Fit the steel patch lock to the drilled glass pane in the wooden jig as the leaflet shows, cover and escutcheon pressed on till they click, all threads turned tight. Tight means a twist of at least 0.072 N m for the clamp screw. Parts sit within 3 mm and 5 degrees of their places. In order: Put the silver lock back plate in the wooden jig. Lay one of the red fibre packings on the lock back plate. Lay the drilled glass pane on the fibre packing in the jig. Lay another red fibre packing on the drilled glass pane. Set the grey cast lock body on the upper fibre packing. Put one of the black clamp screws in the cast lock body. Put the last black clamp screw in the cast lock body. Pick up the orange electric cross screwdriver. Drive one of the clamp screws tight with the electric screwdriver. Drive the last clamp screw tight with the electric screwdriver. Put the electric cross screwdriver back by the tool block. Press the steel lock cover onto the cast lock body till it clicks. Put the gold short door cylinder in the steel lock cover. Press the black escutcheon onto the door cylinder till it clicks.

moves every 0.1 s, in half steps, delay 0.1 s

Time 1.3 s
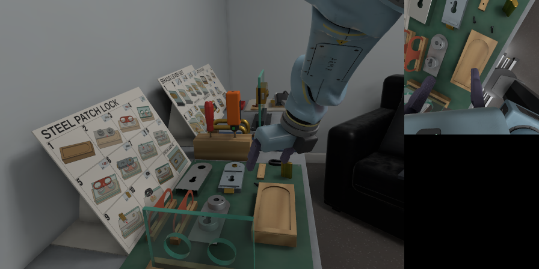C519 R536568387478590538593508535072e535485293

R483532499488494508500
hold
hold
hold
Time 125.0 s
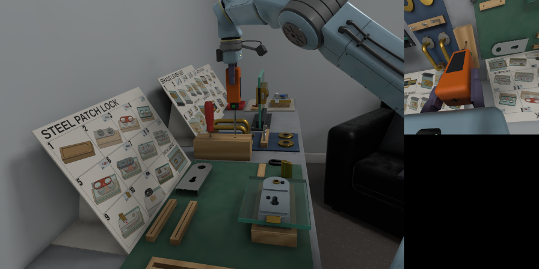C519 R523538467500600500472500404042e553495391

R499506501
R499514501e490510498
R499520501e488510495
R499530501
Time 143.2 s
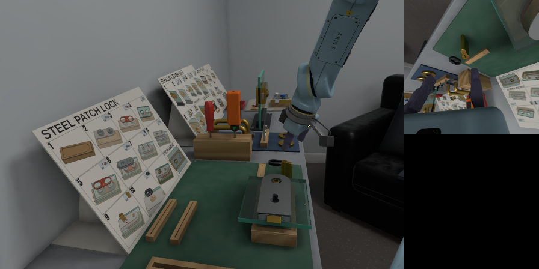C519 R551577425476593530425502434072e574468357

R501500501
hold
hold
hold
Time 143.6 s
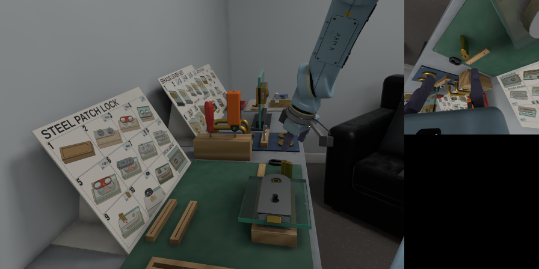C519 R551577426476593529424501435072e573468357

hold
R497510503500500500460
R497524505500500500460
R497538508500500500460
R497546508500500500462
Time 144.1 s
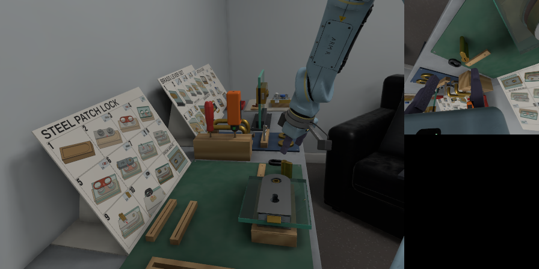C519 R551580426476593529424501435059e572469359

R497540508
R498530507
R501516504
R501508504
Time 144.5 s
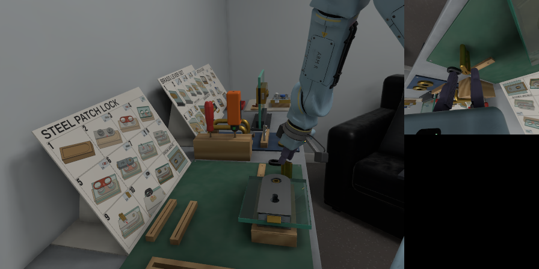C519 R550588428476593529424501435027e566473365

hold
hold
hold
R501500499500500500474
hold
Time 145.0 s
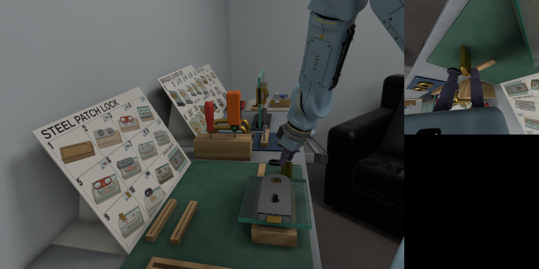C519 R551589429476593529424501435027e565474366

R500500500
hold
hold
hold
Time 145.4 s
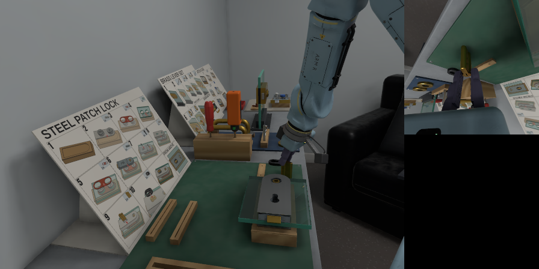C519 R551589428476593529424501435016e565474366

R500498500
R500492500
R499482496499496499500
R495466486499486496500e518482473
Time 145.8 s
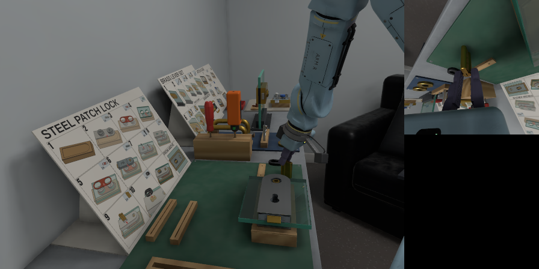C519 R551588428476593529424501435016e566474366

R491452475499474493500e525476459
R488446465498460489500e534474454
R485444460496452487500
R484446452495444486500
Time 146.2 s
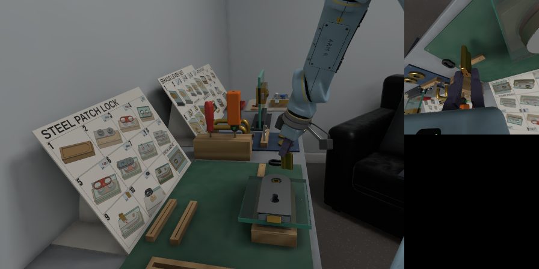C519 R549579423476594523438504422016e572469358

R483452445494436487500
R482460441492432488500
R479470438493430490500e535486488
R479478438493428493500e527490494
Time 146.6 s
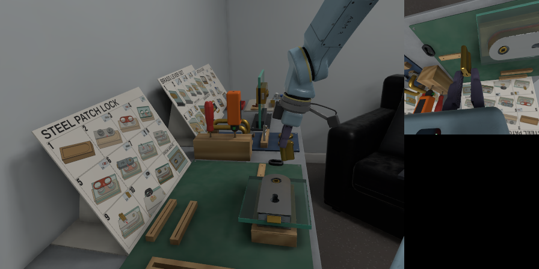C519 R545568412479597508480504402016e582464352

R479482438492428497500e524492500
R479482438490426501500
R479484438490428504500
R481490439491428505500
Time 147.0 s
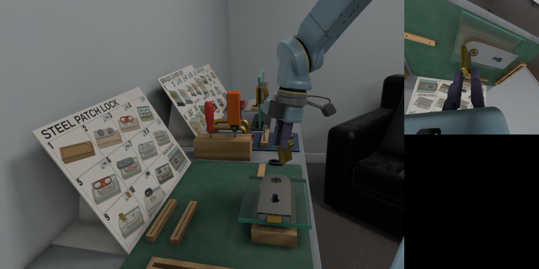C519 R541564398482598492535498406016e588462351

R479502441491428508500
R479514444488432511500
R480524445488436514500
R484526452489446512500
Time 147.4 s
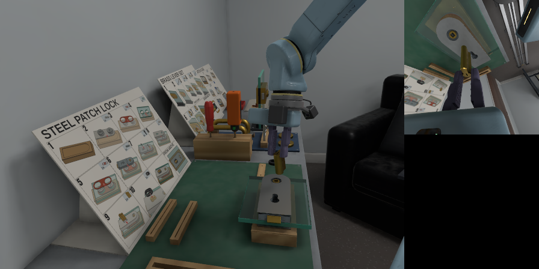C519 R536564385486596476578495438016e587462352

R489520467492464510500
R494514478495476507500
R496508487498486504500
R497504494499492501500
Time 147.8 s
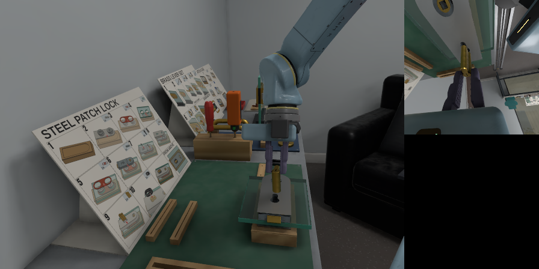C519 R534569377489593466594499466016e583463354

R499502496499496501500
R499502499499498501500
hold
R500500500
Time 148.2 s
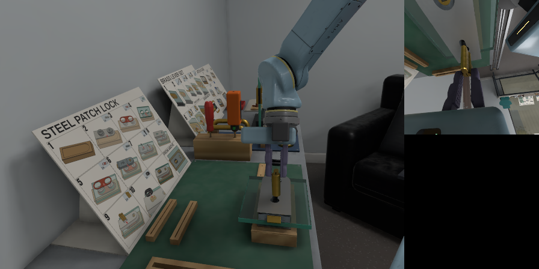C519 R533570376489593464595500470016e582464355

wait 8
R501500501
hold
hold
hold
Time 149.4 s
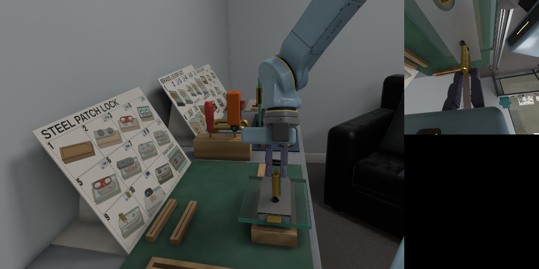C519 R533570376489593464595500470016e582464355

R500500500
R500504500501498501500e495502494
R500508503503498503500
R500510503503500503500
R501510501
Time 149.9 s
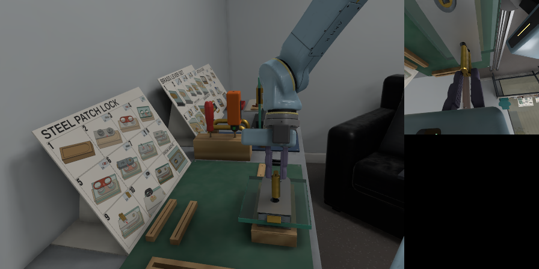C519 R533571376488593466595502470016e581464354

R500510500501500501500
R499510501
R500510500
R500500500
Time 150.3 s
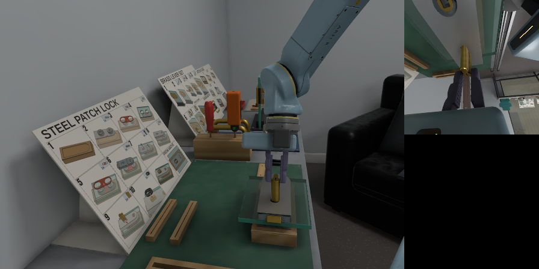C519 R533573376487593466595502470016e580465354

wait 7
R500498500
hold
R499498499
R497498497
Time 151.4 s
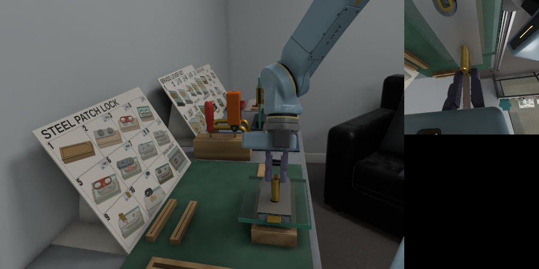C519 R533573376487593466595502470016e580465354

hold
R500502500
R501508501
R500510500
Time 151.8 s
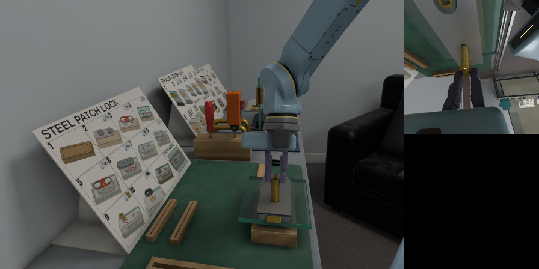C519 R533573376487593466595502470016e580465354

R500510500
R500510500
R500510500
R500510500
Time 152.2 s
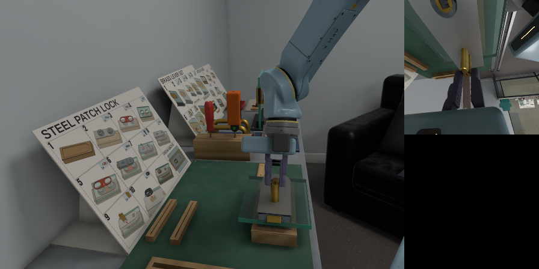C519 R533575376487593466595502470016e578465355

R500510500
R500510500
R500510500
R501510501
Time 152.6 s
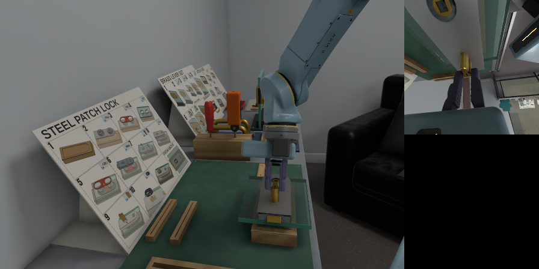C519 R533578376487593466595502470016e576467356

R501510501
R500510500
R500510500
R500510500
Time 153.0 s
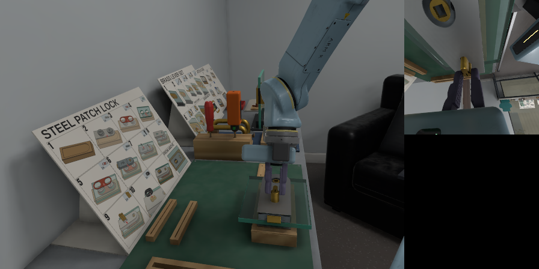C519 R533580376487593466595502470016e574467356

R500510500
R500506500
hold
hold
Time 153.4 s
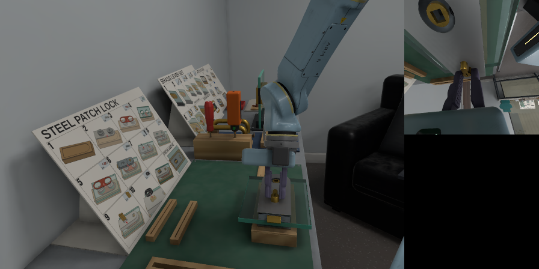C519 R533582376487593466595502470016e573468357

R500500500500500500510
hold
hold
hold
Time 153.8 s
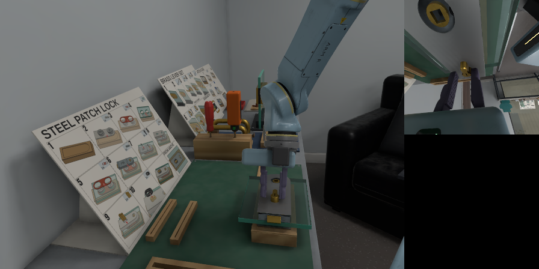C519 R533582376487593466595502470026e573468357

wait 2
R500500500500500500512
R503496500
R503486500
R501474499
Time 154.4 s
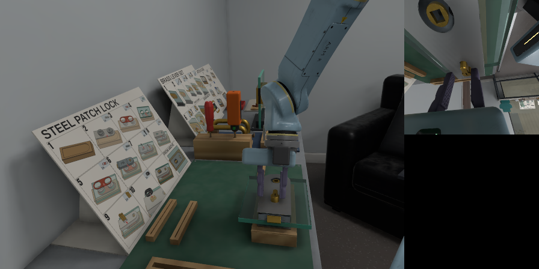C519 R533582376487593466595502470038e573468357

R501460499
R501450499
R500446500
R500448503500502500500
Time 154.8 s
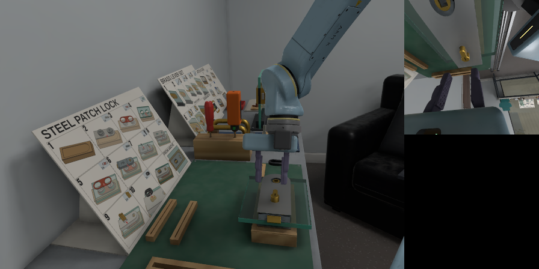C519 R534572376487593466595503470038e580465355

R503458516501510499500
R509474535502522496500
R517500560505542493500e497502503
R522520585508558490500
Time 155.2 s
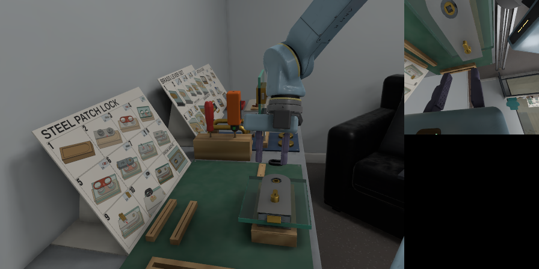C519 R535564381485594469591501458038e587462354

R526532598506568492500
R528538606506574495500
R530540608506576497500
R530540608506576500500e451526536
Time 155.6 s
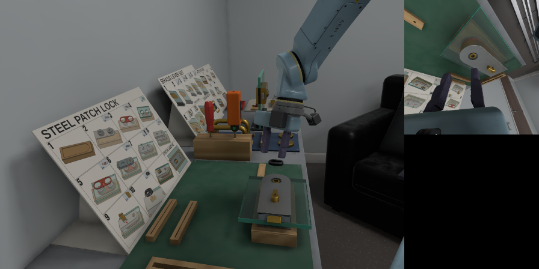C519 R541572403477596484557500418038e582464358

R530538608504574502500
R528538609503576506500
R528536606501574510500
R529534601499570511500
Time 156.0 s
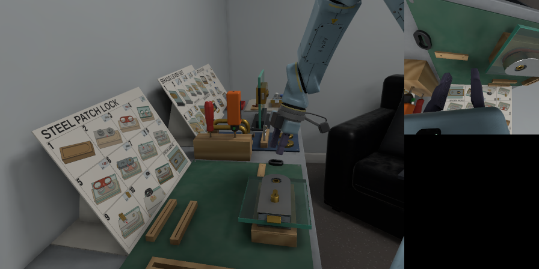C519 R547580427470595501504503400038e571471368

R521528580501556510500e469534546
R515520559501540507500e477528531
R509512535500524506500e486518520
R506508522500514503500e494510514
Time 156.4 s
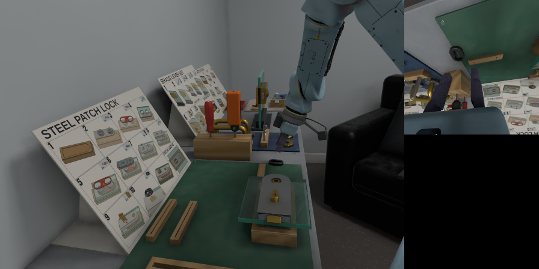C519 R552585443467593513466501406038e565478378

R501504510501508501500e497504505
R500502503
R501500501500502500500
hold
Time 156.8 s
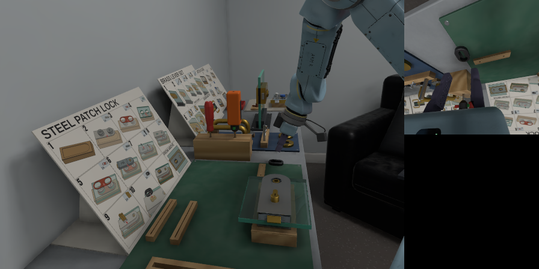C519 R552586445466593515462501408038e564479380

hold
hold
R499512501
R496524504
R494536505499500501500
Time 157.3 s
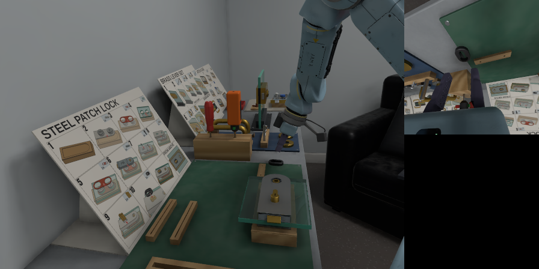C519 R552587445466593515461501408038e564480381

R494544505
R494542505
R494532505
R498518504
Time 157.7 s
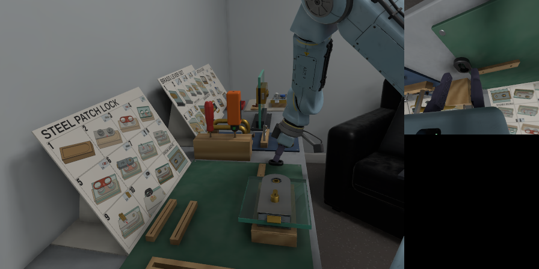C519 R551596446466593514461500408038e560485386

R500508503
R500504503
hold
hold
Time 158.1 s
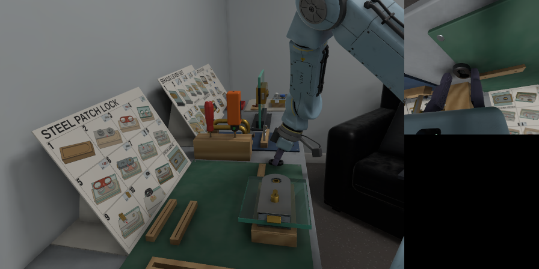C519 R551598447466593514461500408038e559487388

hold
hold
R500500500500500500462
hold
hold
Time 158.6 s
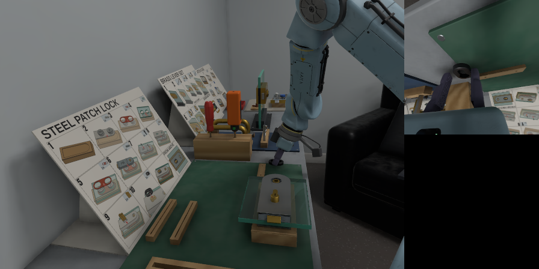C519 R551598447466593514461500408037e559487388

hold
hold
hold
R500494500
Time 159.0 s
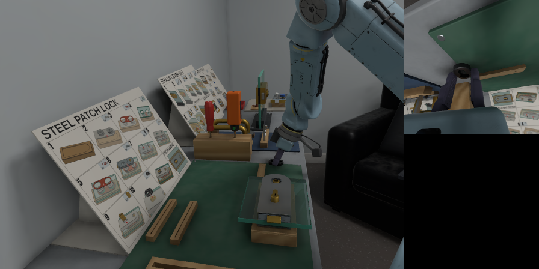C519 R551598447466593514461500408028e559487388

R500486500
R499474493501496499500
R495462480500488497500
R490452458500472494500e518464454
